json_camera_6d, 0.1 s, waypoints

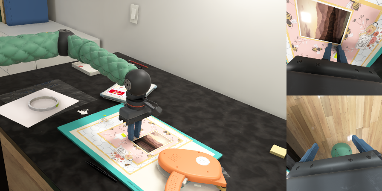R -341 308 294, -8 90 44, -70 26 -66, 110. L -34 143 1029, -8 90 44, -73 25 -63, 18. Camera 603, 8 -90 -44
{"right": {"position": [-0.341, 0.308, 0.294], "rotation": [0.706, 0.358, -0.611, -0.704, 0.260, -0.661], "gripper": 0.110}, "left": {"position": [-0.034, 0.143, 1.029], "rotation": [0.676, 0.370, -0.637, -0.733, 0.248, -0.634], "gripper": 0.018}}

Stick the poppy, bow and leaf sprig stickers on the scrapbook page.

{"right": {"position": [-0.341, 0.308, 0.294], "rotation": [0.706, 0.357, -0.612, -0.705, 0.261, -0.660], "gripper": 0.110}, "left": {"position": [-0.034, 0.143, 1.029], "rotation": [0.676, 0.369, -0.638, -0.733, 0.248, -0.633], "gripper": 0.022}}
